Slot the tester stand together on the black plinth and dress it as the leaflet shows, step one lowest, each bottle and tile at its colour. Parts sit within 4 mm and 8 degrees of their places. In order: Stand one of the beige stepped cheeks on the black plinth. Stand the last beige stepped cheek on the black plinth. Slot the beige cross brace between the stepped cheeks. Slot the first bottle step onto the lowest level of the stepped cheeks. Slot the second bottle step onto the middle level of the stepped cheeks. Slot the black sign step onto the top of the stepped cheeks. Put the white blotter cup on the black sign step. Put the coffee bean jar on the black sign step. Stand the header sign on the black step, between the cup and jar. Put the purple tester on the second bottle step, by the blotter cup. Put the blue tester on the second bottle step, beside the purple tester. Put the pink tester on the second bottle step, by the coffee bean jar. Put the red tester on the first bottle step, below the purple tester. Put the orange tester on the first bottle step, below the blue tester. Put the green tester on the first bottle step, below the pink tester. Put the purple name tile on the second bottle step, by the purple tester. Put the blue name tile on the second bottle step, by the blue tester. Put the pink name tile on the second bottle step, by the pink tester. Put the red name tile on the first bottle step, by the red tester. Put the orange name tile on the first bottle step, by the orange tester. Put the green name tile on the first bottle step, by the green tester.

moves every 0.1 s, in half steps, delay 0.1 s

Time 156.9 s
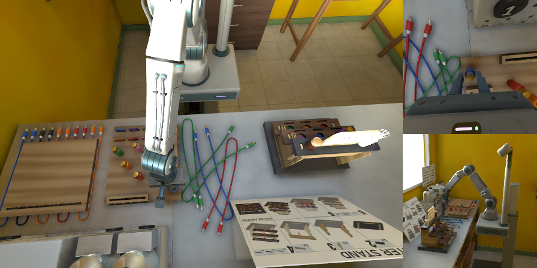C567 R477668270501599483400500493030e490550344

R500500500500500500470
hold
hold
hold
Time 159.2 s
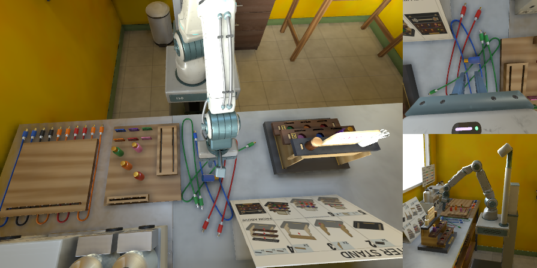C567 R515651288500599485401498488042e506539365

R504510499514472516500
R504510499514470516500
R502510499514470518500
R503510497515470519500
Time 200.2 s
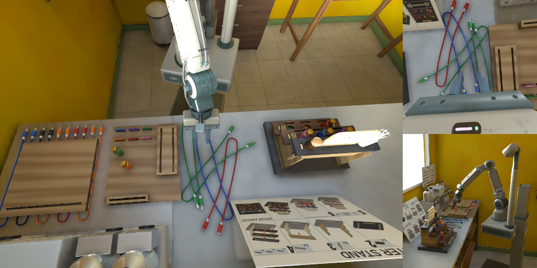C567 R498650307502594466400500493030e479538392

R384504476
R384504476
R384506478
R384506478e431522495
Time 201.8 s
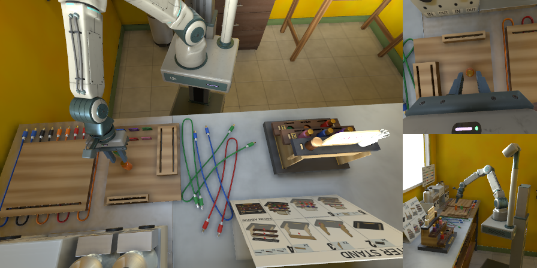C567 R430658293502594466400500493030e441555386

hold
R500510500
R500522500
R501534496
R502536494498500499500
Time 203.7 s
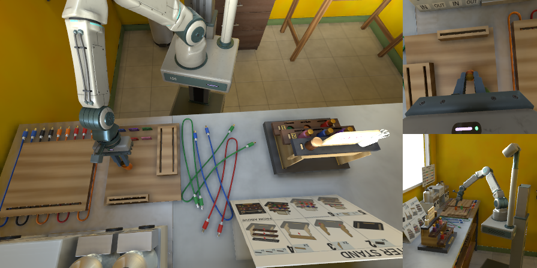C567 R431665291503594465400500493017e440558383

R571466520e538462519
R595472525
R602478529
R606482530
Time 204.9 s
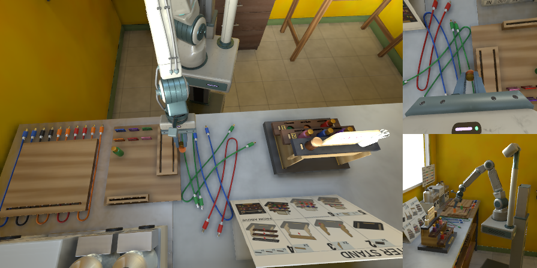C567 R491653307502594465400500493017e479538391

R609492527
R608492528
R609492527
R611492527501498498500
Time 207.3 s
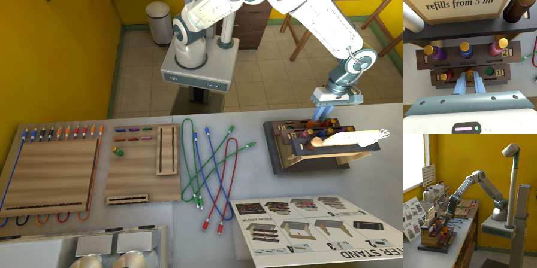C567 R612648329502594466400500493017e535558377

hold
hold
hold
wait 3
R501506502
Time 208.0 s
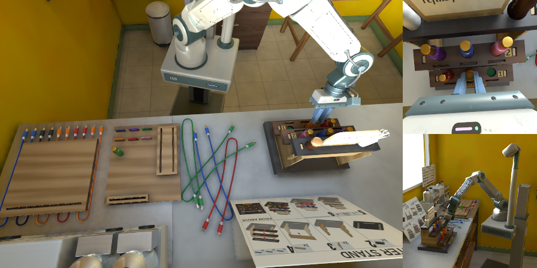C567 R612650329503594466400500493017e536558377

R501512502
R502516501501500498500
R500514500
R498516499
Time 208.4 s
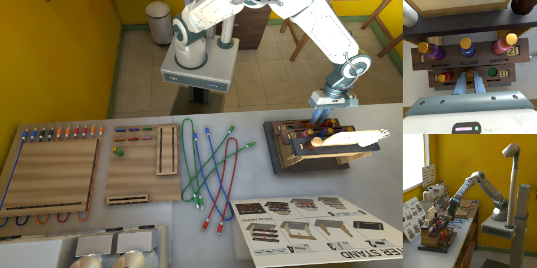C567 R613653329503594466400501493017e536559377

R500518500
R500514500
hold
hold
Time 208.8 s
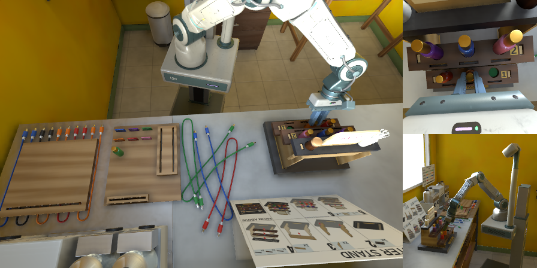C567 R613655329504594466400501492017e537560377

hold
hold
R500504500502500501513
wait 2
R498498501
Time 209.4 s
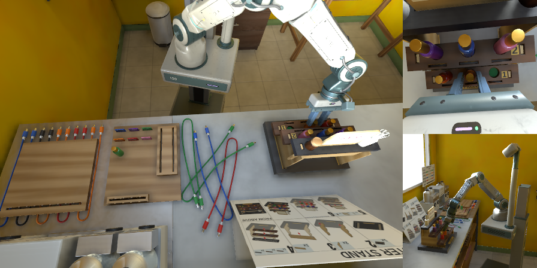C567 R613656329503594467400501493030e537560376

hold
hold
hold
R499482502
R495464505
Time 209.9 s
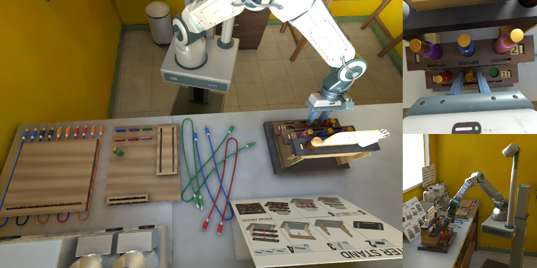C567 R612655329503594467400501492030e537559377

R472454504
R444458499
R416474489
R397494481
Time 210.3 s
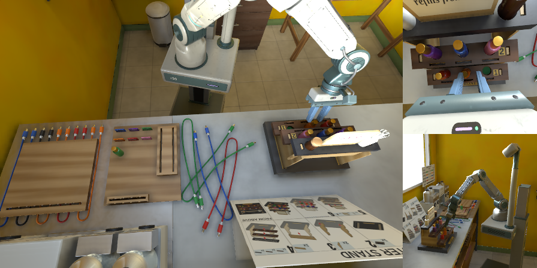C567 R605646330504594467400501492030e528552380

R388506479
R387506481499502502500e434466515
R387506481
R388506479
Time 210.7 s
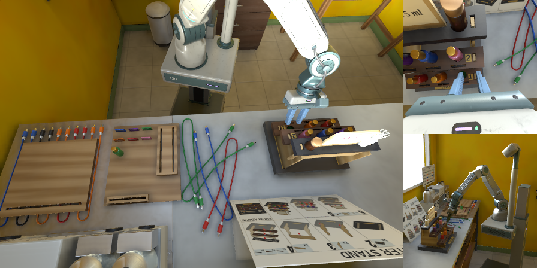C567 R582647326503594466400501493030e514544384

R388506479
R389506481
R389506481
R387506481
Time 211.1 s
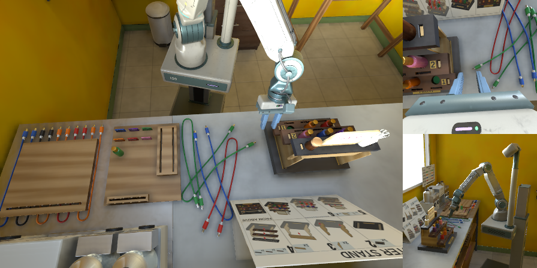C567 R559649321503594466400501493030e503540389

R387506481
R386506483
R388506485
R385506486
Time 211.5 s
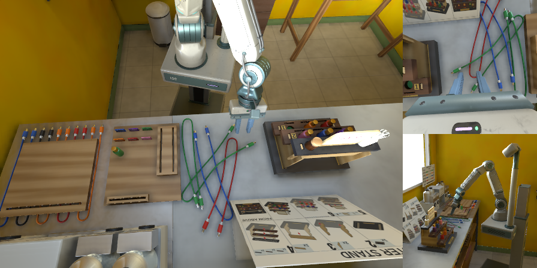C567 R535650318503594466400501493030e494537393

R385504486
R387506487
R387506487
R387506487
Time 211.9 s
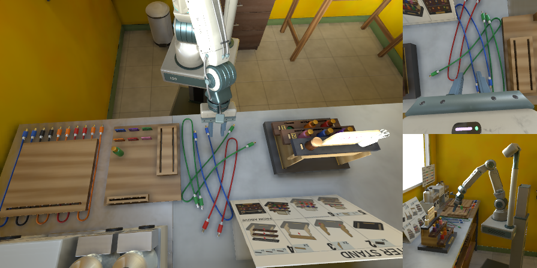C567 R512651315503594466400501493030e486536395

R385504486499500502500e447502504
R387504489
R386502491
R386502491
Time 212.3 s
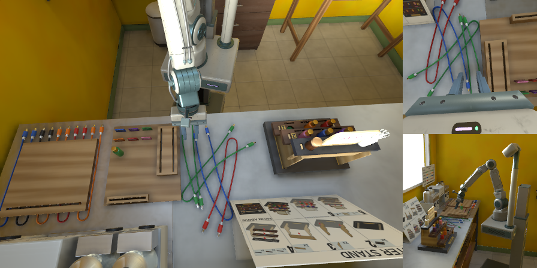C567 R488652312503594466400500493030e475537396

R386502493
R386502493
R386500493
R386500493
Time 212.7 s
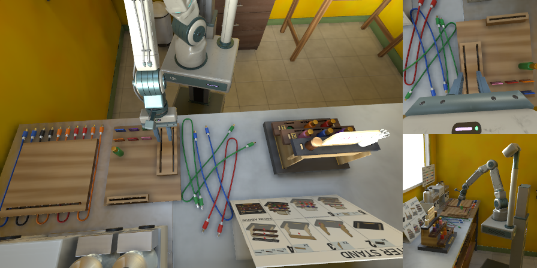C567 R464652311503594466400500493030e462540397

R386502493
R388502493
R388502493
R390502494e436530505
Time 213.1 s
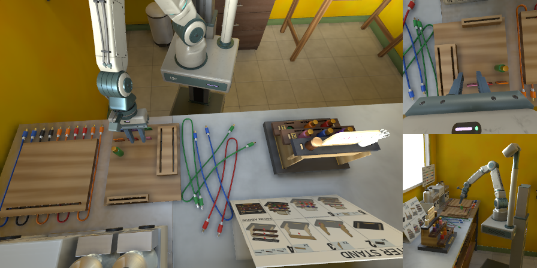C567 R441653309503594466400501493030e450545398

R398506492e441532504
R415512493499500502500e451530499
R448522494e467526491
R477526493e481518486
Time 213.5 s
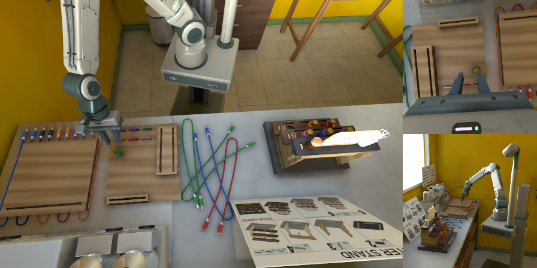C567 R421654308503594466400500493030e439551398

R493520496e491510489
Re497504495
hold
hold
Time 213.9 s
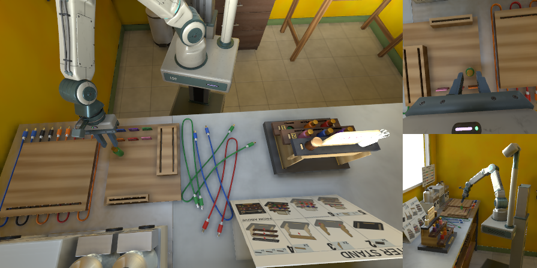C567 R419658307502594466400500493030e438552397

hold
R501512498
R501524496
R502534494
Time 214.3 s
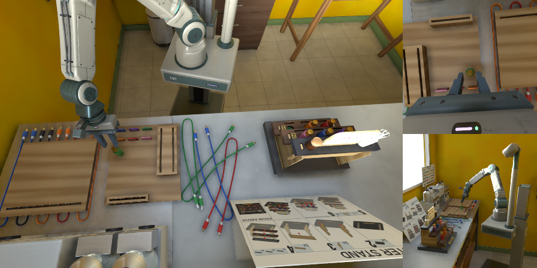C567 R420660307502594466400500493030e437553396

R500536494
R502534494
R501526496
R501512498
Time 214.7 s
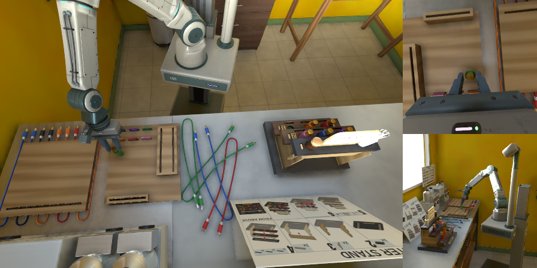C567 R420667305502594466400500493030e435556392

hold
hold
R500500500501500498470
hold
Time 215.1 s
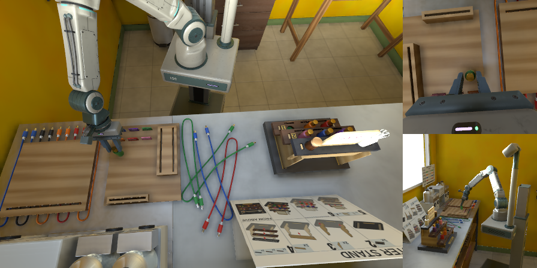C567 R420667305503594466400500493017e435557392

hold
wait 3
R504484499
R513466499
R543460504
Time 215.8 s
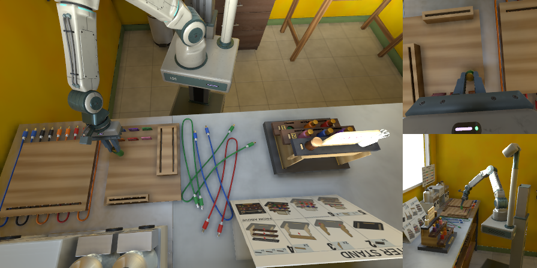C567 R420665305503594466400501493017e436555393

R575468507
R600476507
R610482506
R614484507
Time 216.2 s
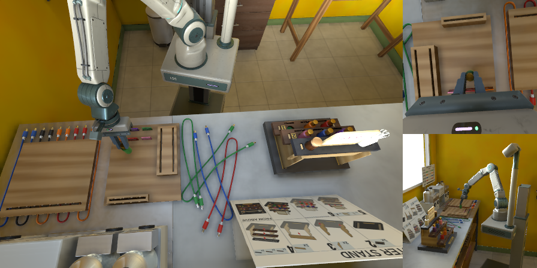C567 R436659306503594466400500493017e448547394

R614484509
R614484509
R614484509
R614484507
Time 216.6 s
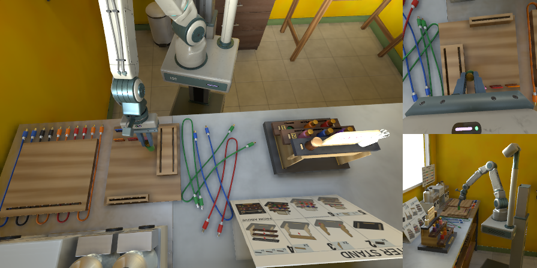C567 R460656308503594466400500493017e463541394

R614484509
R614486509
R614484509
R614484507
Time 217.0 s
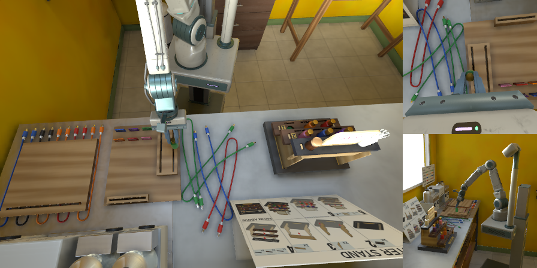C567 R484653310503594466400500493017e477537394

R614484509e545494502
R614484509
R613486511
R614486516
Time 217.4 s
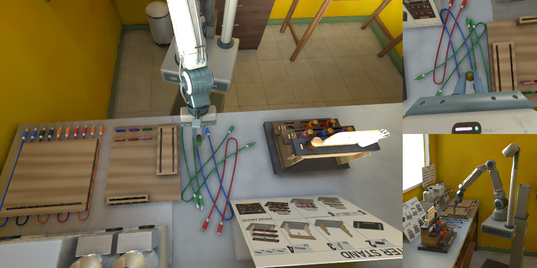C567 R507650312502594466400500493017e486536395

R613486519
R611486525
R611488527
R610490529
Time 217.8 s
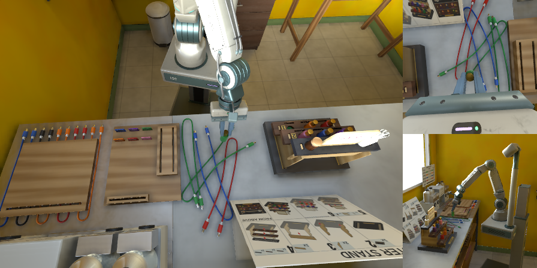C567 R531647316502594466400500493017e495536395

R610490531
R609490533
R609488533
R610488531
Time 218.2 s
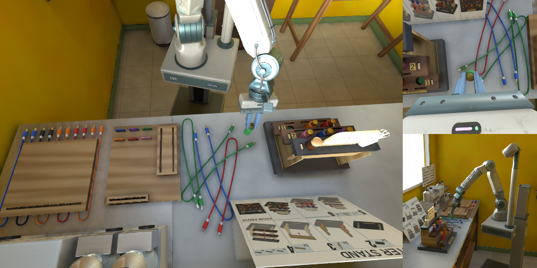C567 R554645323502594466400500493017e503538393

R610490531
R610490529e547522474
R609494525e550526469
R601502510
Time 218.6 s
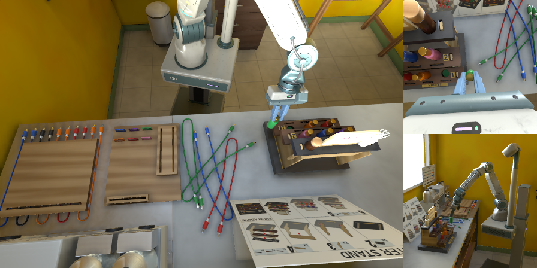C567 R577643329502594466400500493017e513542387

R588510496
R563518491
R540524492
R520526495
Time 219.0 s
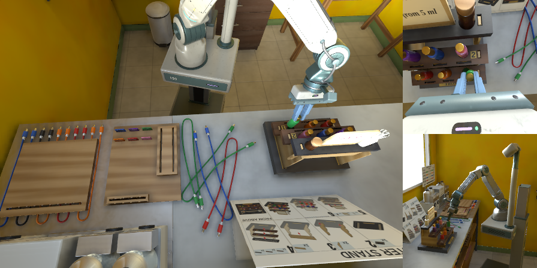C567 R593645328502594466400500493017e523549381

R509524498
R502516501
hold
hold
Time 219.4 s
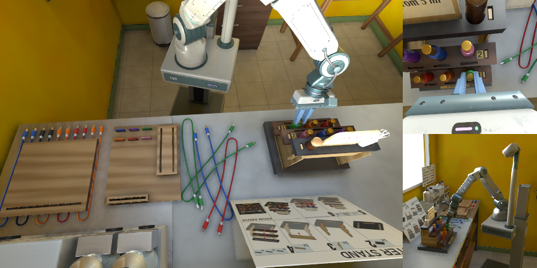C567 R595650328502594466400500493017e525550380

hold
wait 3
R499506498
R501514498501500498500
R500518500
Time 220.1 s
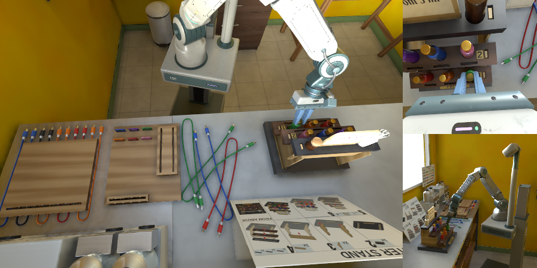C567 R595651328503594466400500493017e525551380

R500516500
R500516500
R500518500
R498512501
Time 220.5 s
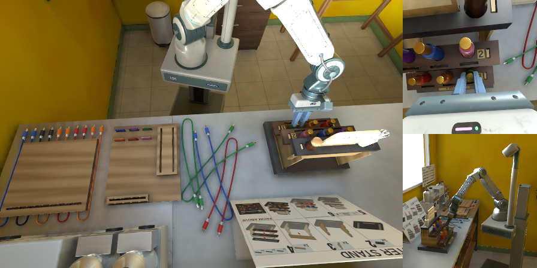C567 R595655328503594467400501493017e526552379

hold
hold
hold
R500502500502500501513
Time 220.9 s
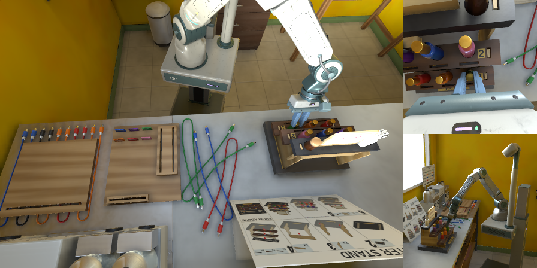C567 R595655328503594466400501493017e526551379

hold
R500502500500500500500
hold
hold
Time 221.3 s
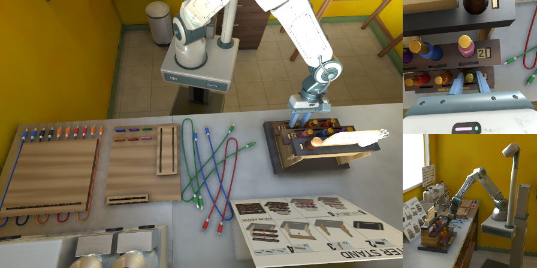C567 R595655328503594466400501493030e526552378

R500498500
hold
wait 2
R499482504
R494464507
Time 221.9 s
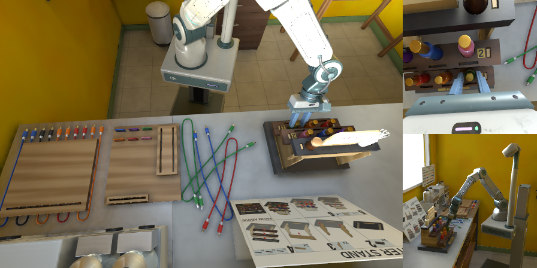C567 R595655328503594466400501493030e526551379

R472456504
R444462501
R417480493
R397500488
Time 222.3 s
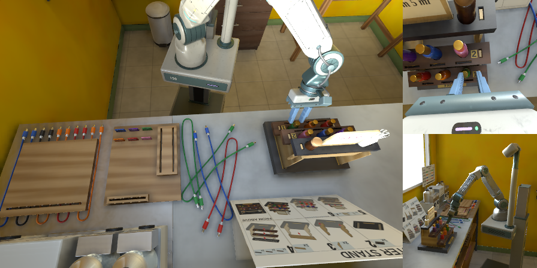C567 R588647329504594466400501493030e517545384

R388512485
R388514485500500500518
R387514487
R388514485e450484517
